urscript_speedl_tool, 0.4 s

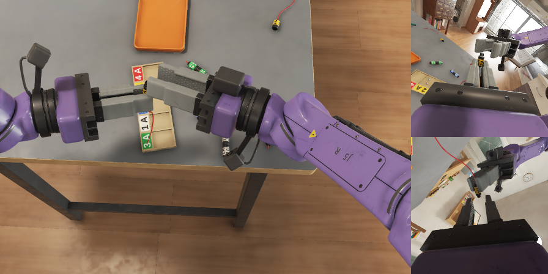R -64 567 305, -94 3 35, -33 -45 -83, 28. L -93 600 295, 96 15 23, 27 -36 -89, 11. Camera 769, 0 93 36, 100 0 0

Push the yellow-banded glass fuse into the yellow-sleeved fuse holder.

speedl(in_tool([0.003, -0.069, -0.018, -0.03, 0.51, 1.34]), a=5) # right
rq_move(178) # right
speedl(in_tool([0.000, 0.000, 0.000, 0.00, 0.00, 0.00]), a=5) # left
rq_move(255) # left
